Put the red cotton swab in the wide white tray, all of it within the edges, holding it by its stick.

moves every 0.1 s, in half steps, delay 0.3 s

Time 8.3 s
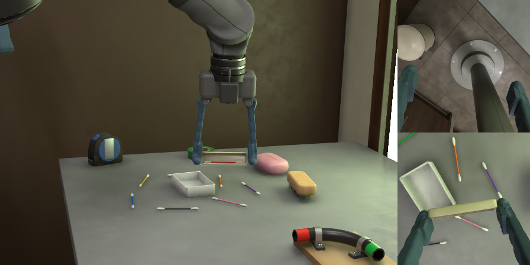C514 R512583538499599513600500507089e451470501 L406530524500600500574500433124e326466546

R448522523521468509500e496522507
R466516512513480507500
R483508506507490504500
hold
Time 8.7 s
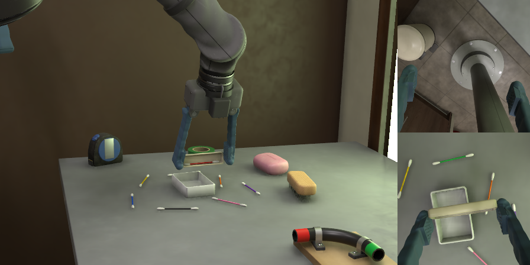C514 R502587547488594531593500536089e454469501 L406530524500600500574500433124e326466546

R497500500
hold
hold
R498510496513502507500e513510501
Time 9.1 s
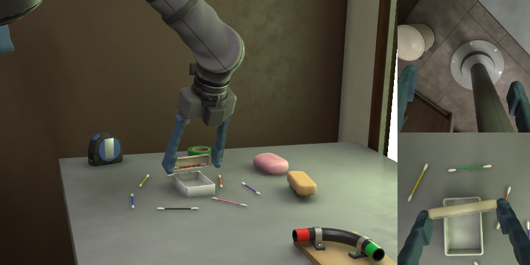C514 R497589548483592535590500544089e454471501 L406530524500600500574500433124e326466546

R496518493526502513500e528522502
R498522493537502519500e545532502
R501518496543502521500e555540500
R503512497544502520500e558544500
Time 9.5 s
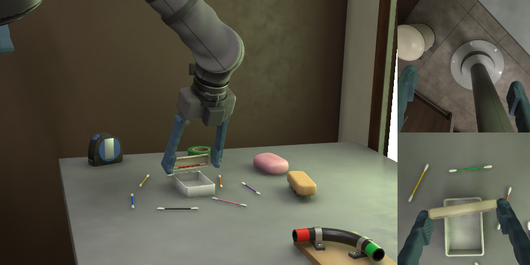C514 R497589548482591537590500544089e454471501 L406530524500600500574500433124e326466546

R503508497542502517500e555546497
R501502499537500516500e548544496
R501502499529500513500e538540498
R501502499519500509500e524530498
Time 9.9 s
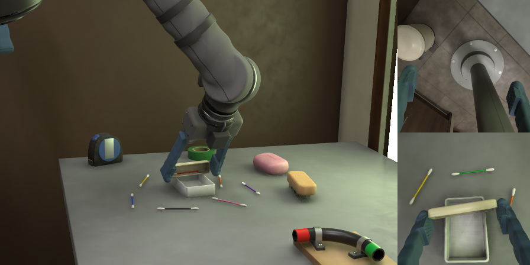C514 R497592547473578556590501543089e462477502 L406530524500600500574500433124e326466546

hold
hold
hold
hold
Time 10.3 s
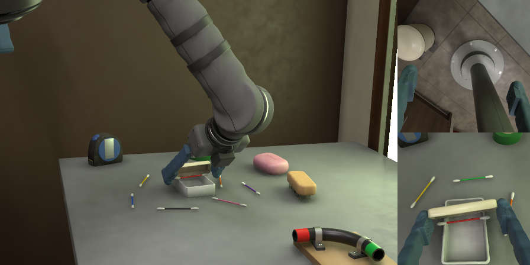C514 R497593547467564569590500543089e469483501 L406530524500600500574500433124e326466546

R500482500494500497500e472490506
R506466500489502495500e445482511
R530454501479512491500e431474512
R559458498471526489500e434472509
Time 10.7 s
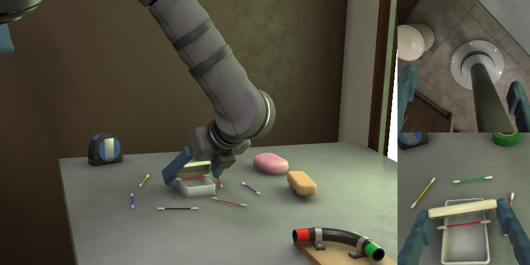C514 R497593547467563570590500543089e469484501 L406530524500600500574500433124e326466546

R583466491464538488500e448468503
R591474479459546488500e455470501
R588480465456550488500e456476500
R581484452452552490500
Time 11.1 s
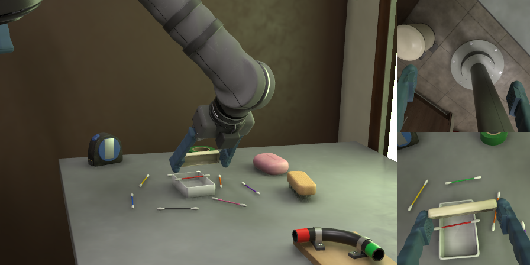C514 R503586547476573564594501535089e460481503 L406530524500600500574500433124e326466546

R568488440452552493500
R552488431450552497500
R533492421452552501500e475498501
R518494417452552507500e486490498
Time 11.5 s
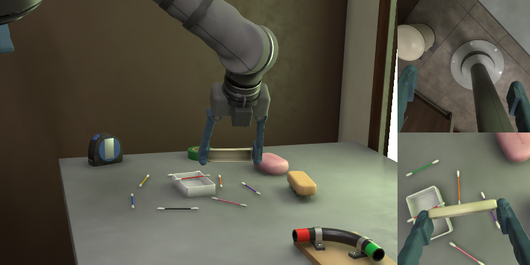C514 R517583541496588547600501507089e453477503 L406530524500600500574500433124e326466546

R499496414452552510500e494484497
R482498411454552514500e497488497
R462500415454550517500e499492499
R447502417455550521500e500498500
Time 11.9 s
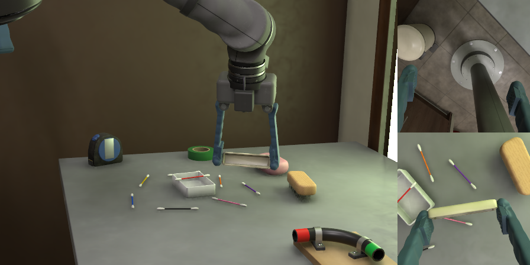C514 R523581528504598521597501477089e448476503 L406530524500600500574500433124e326466546

R431502424457550525500e501502501
R417504430458552529500e504506501
R402506440461552532500e504510501
R391508449464552535500
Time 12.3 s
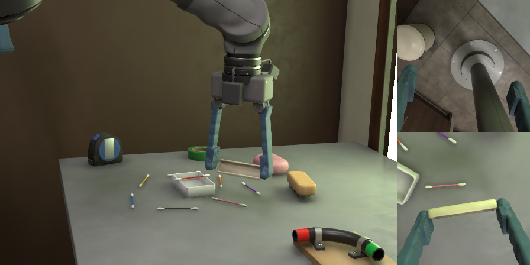C514 R517581514497600495586500449089e447474503 L406530524500600500574500433124e326466546

R382508462467552538500
R375510475469552542500
R371514491472552545500e521520504
R370516504476552546500e528520502
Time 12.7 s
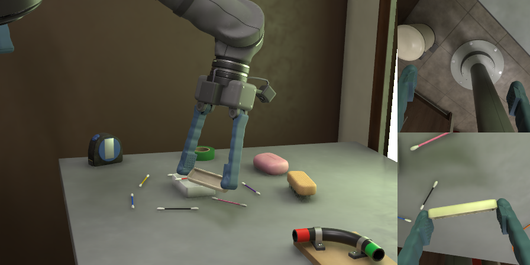C514 R501582504477595478567500426089e447476503 L406530524500600500574500433124e326466546

R369520519480552547500e531524502
R371522529483552547500
R381528541487550546500
R394534548491546544500
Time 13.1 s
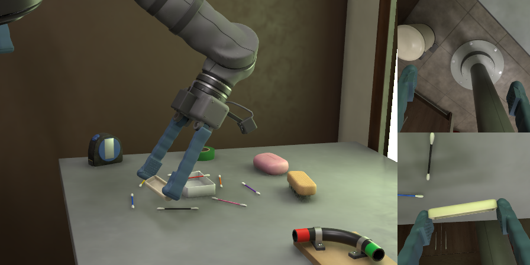C514 R480584502449582475542499409089e449479504 L406530524500600500574500433124e326466546

R418542543495536537500
R443546534499528527500
R467540521
R485530510502510507500
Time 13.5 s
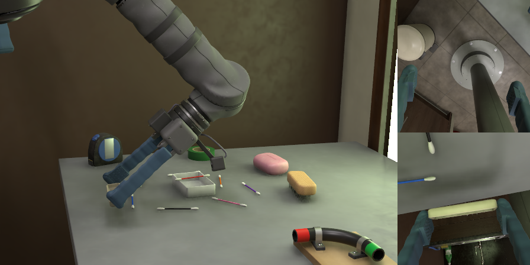C514 R461589509425565487516499401089e453486504 L406530524500600500574500433124e326466546

R493518504
hold
hold
R500500500
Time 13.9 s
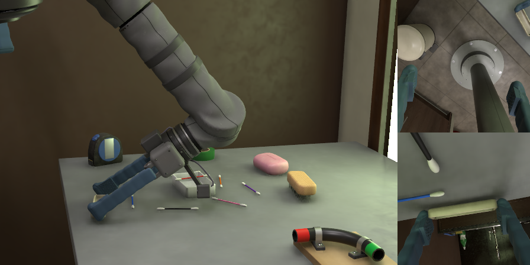C514 R455596512418557494507500400089e456494504 L406530524500600500574500433124e326466546

hold
hold
R500500500500500500513
hold
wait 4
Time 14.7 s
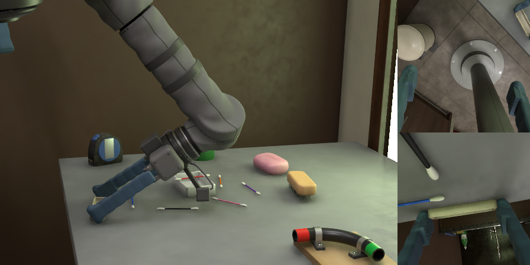C514 R455596512418557495506500400089e456495504 L406530524500600500574500433124e326466546

R501488501
R504468501500498497500
R516442509501494490500
R534420519502490480500
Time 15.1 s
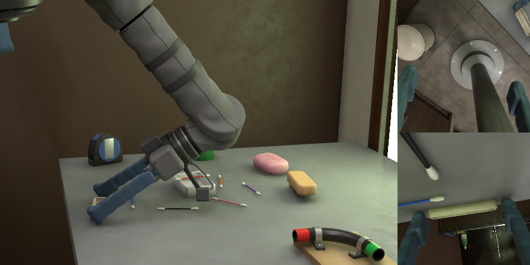C514 R455596512418557495506500400102e456495504 L406530524500600500574500433124e326466546

R559414534503484467500
R582424544504478457500e462434494
R598444557507474452500e473448494
R605464566510474449500e489462495
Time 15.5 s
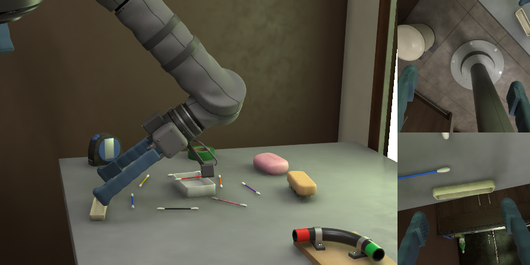C514 R459586514423563493510500400102e453488504 L406530524500600500574500433124e326466546

R608482575513474449500e496478496
R607496582516474449500e499494499
R601506585517474450500e500510503
R591516584517478456500e499524504
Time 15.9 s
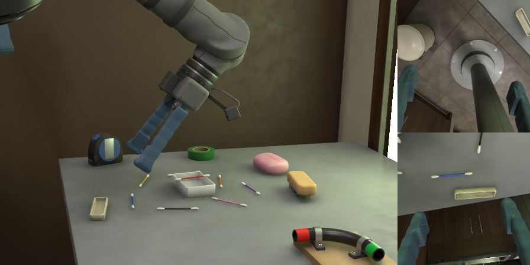C514 R475577524444582486524500403102e448478503 L406530524500600500574500433124e326466546

R574524573516482463500e500530506
R555530558512486473500
R535526539509490481500
hold
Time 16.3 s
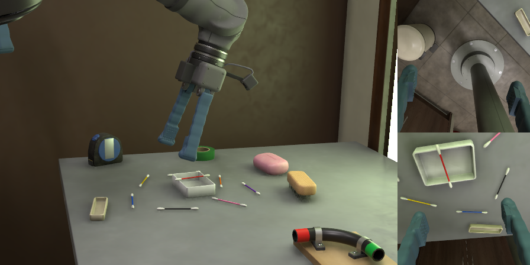C514 R491578537470595487538500407102e448479504 L406530524500600500574500433124e326466546

R506508508
hold
R500502500
hold
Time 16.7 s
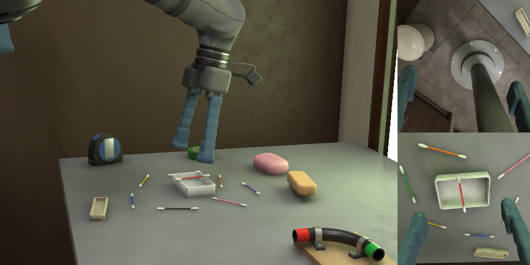C514 R497582544481598490543500410102e449484504 L406530524500600500574500433124e326466546

R500502500500500500460
R500506500500500500460
R500514500500502500460
R500520500
R500524500500502500460
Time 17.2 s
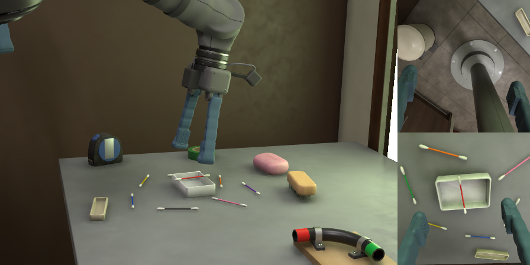C514 R497582544481598491543500410102e449484504 L406530524500600500574500433124e326466546

R500524500500502500460
R500522500500502500460
R500520500501500499460
R500518500501500499479
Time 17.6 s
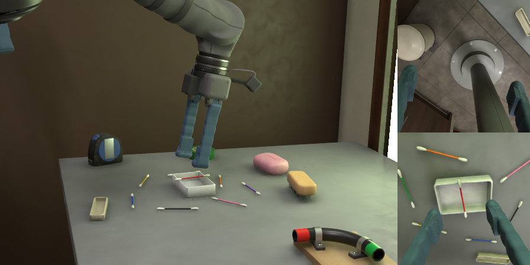C514 R497585544481598491542500409062e449486505 L406530524500600500574500433124e326466546

R500518500
R500516500
R500516500
R500516500
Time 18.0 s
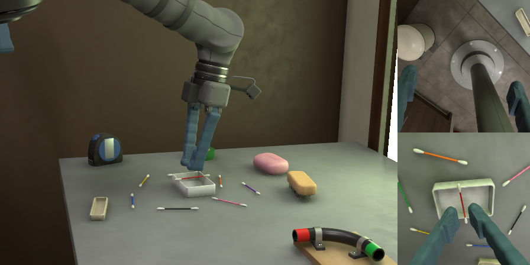C514 R497589544481598491542500409014e449488505 L406530524500600500574500433124e326466546

R500520500
R500526500
R500524500
R500518500
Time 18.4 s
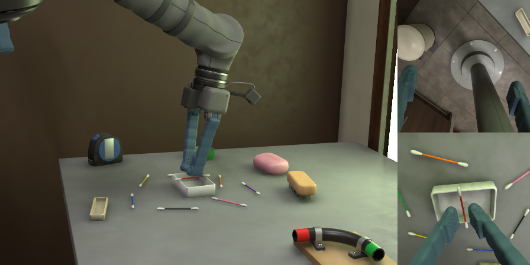C514 R497592544481598491541500409014e449490505 L406530524500600500574500433124e326466546

R500510500
hold
hold
hold
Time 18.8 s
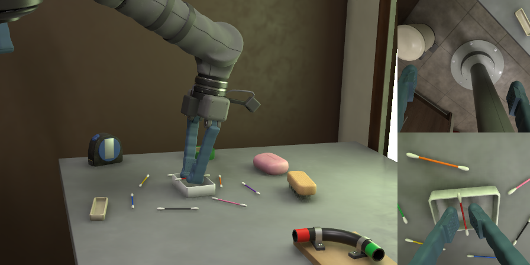C514 R497595544481598491541500409014e450492505 L406530524500600500574500433124e326466546

R500500500500500500486
hold
hold
hold
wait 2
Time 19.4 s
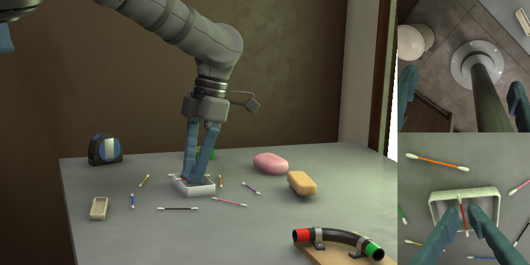C514 R497595544481598491541500409004e450493505 L406530524500600500574500433124e326466546

R500498500
R500488500e504486498
R500478500500496500500
R501476501503478500500
R500484500507454498500
R501488499511430500500
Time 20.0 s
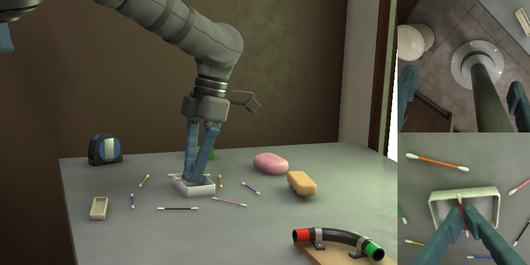C514 R497595544481598491541500409000e450492505 L406530524500600500574500433124e326466546

R501492499514414500500e494470497
R500492500516406501500e500466497
R500492500514402502500e504466496
R500494497514402505500e511468494
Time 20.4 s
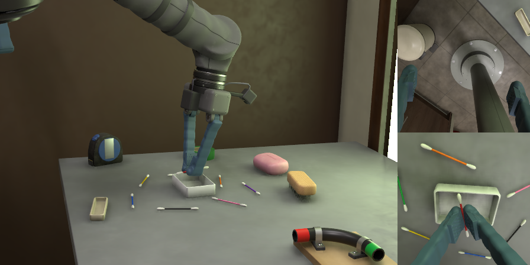C514 R497592544484598491560503420000e449489505 L406530524500600500574500433124e326466546

R500496497513402507500e518472495
R500498497513404510500e525474494
R500500497510408510500e530480495
R501500499507420510500e525490496
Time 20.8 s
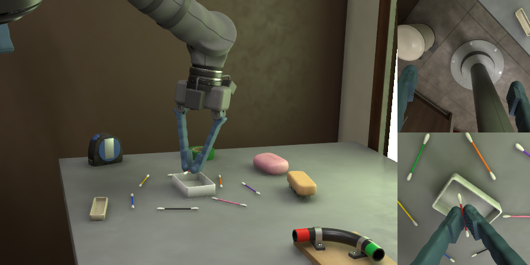C514 R497591544487599492593509464000e450483504 L406530524500600500574500433124e326466546

R501500499506434508500e514502500
R501502499504456507500e504508501
hold
R500500500
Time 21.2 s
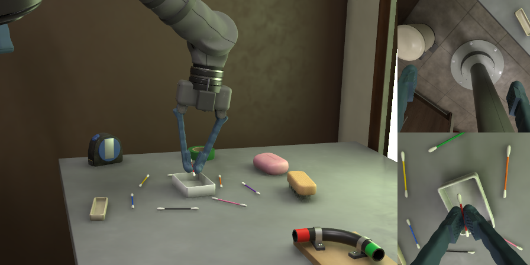C514 R497590543486599491597515517000e454479503 L406530524500600500574500433124e326466546

hold
hold
hold
R500506497
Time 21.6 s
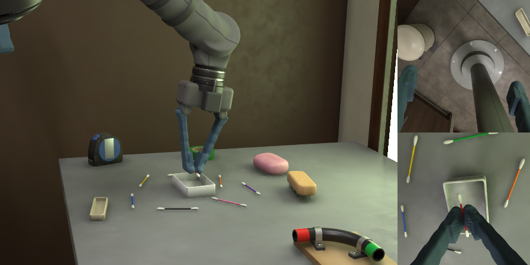C514 R498591543485598490592517536000e455480503 L406530524500600500574500433124e326466546

R501512496
R501520496
R501524499
R500526500
R500524500
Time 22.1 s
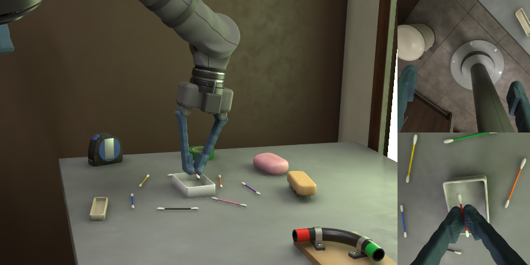C514 R498592543485598490592517536000e455481503 L406530524500600500574500433124e326466546

R500520500
R500514500
hold
hold
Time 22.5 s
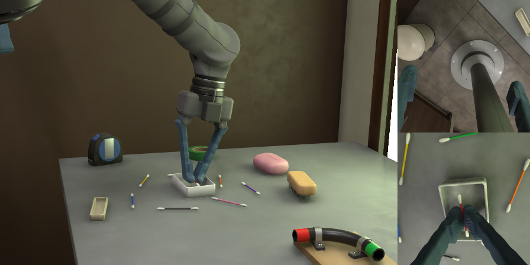C514 R498596543485598490592518536000e456484504 L406530524500600500574500433124e326466546

hold
R500502500500500500510
hold
R500498500
R501484501
R506468503
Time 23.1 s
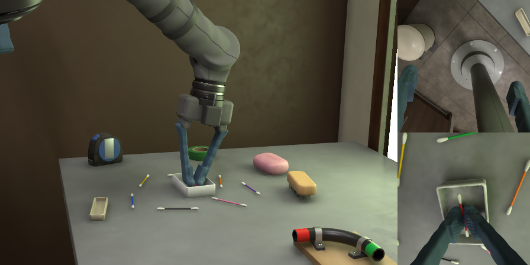C514 R498597542485598490592517536000e456485504 L406530524500600500574500433124e326466546

R509450505500500500492
R509442505
R507454504
hold
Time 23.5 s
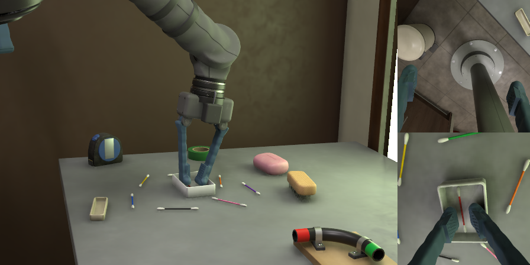C514 R498595543485598491592517536016e456484504 L406530524500600500574500433124e326466546

hold
hold
hold
hold
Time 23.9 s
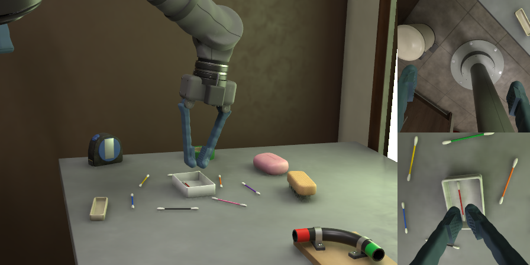C514 R499587543485598491592517536006e455479503 L406530524500600500574500433124e326466546

hold
R504472504500500500540e504480496
R507442507500500500540e504464493
R514408511500500500540e503450489
R516396509500500500540e501448487
R516406509500500500540e504454487
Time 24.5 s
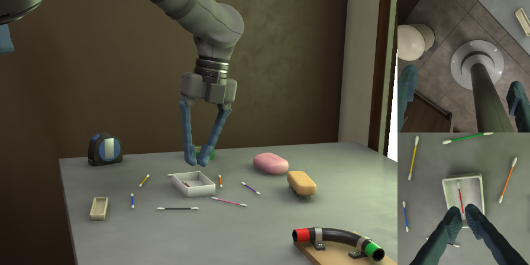C514 R500585544485598490592517536006e455479503 L406530524500600500574500433124e326466546

R510426507500500500540
R507454504499500501534
hold
hold
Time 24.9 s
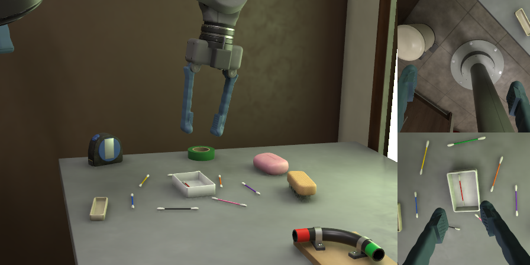C514 R502569545485599491592517536046e455470501 L406530524500600500574500433124e326466546

R500500500
hold
hold
hold
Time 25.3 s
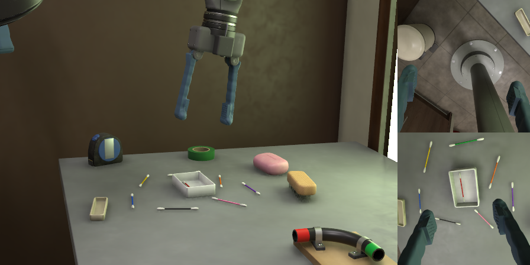C514 R503565546485598490592518536080e456468500 L406530524500600500574500433124e326466546

hold
hold
hold
hold
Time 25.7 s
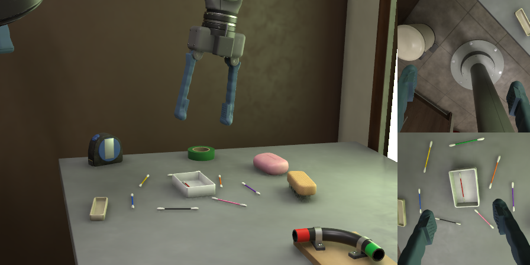C514 R503565546485598490592518536080e456468500 L406530524500600500574500433124e326466546

hold
hold
hold
hold
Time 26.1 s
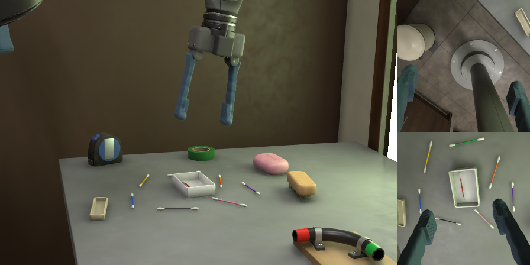C514 R503565546485598490592518536080e456468500 L406530524500600500574500433124e326466546

done
